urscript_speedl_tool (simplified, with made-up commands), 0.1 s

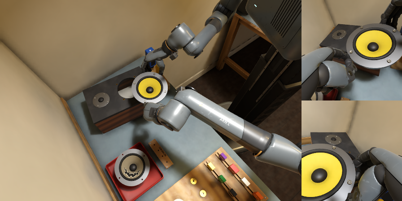R -48 686 508, -9 95 -31, -95 2 32, 42, tips 10 20 123, 27 83 125, 6 74 124, -15 72 121. L -20 687 322, 25 92 29, 93 -15 -33, 0, tips 35 -77 95, 30 -110 120, 6 -40 64, -13 -38 59. Base. Camera 928, -7 87 48, 100 9 0

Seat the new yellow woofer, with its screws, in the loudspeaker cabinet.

right: speedl(in_tool([-0.049, 0.215, -0.023, -0.01, -0.01, 0.07]), a=5)
right: rq_move(182)
right: set_thumb([0.000, 0.000, 0.000])
right: set_index([0.000, 0.000, 0.000])
right: set_middle([0.000, 0.000, 0.000])
right: set_ring([0.000, 0.000, 0.000])
left: speedl(in_tool([0.031, -0.227, -0.017, -0.03, -0.02, 0.07]), a=5)
left: rq_move(255)
left: set_thumb([0.000, 0.000, 0.000])
left: set_index([0.000, 0.000, 0.000])
left: set_middle([0.000, 0.000, 0.000])
left: set_ring([0.000, 0.000, 0.000])
set_base([0.000, 0.000, 0.00])
